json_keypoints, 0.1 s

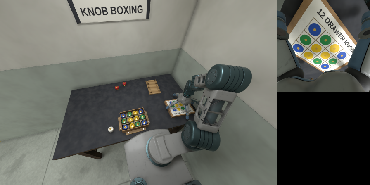R 316 -336 29, 0 -1 -100, 10 99 -1, 160, tips 0 -120 140, 120 0 140, 0 121 140, -121 0 140. Base. Camera 13 140 741, 61 -19 -77, -30 -95 0
{"arm": {"points": [316.8, -334.9, 148.8, 307.4, -425.3, 29.3, 325.4, -245.8, 28.3], "thumb": [0.0, -120.0, 140.3], "index": [119.9, 0.0, 140.4], "middle": [0.0, 120.7, 140.2], "ring": [-120.6, 0.0, 140.0]}, "base": [0.0, 0.0, 0.000]}

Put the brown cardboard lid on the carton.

{"arm": {"points": [316.6, -334.7, 140.7, 307.3, -425.4, 21.4, 325.5, -245.9, 20.0], "thumb": [0.0, -114.0, 143.3], "index": [113.9, 0.0, 143.4], "middle": [0.0, 115.9, 143.4], "ring": [-114.6, 0.0, 143.0]}, "base": [-0.1, 0.0, 0.000]}
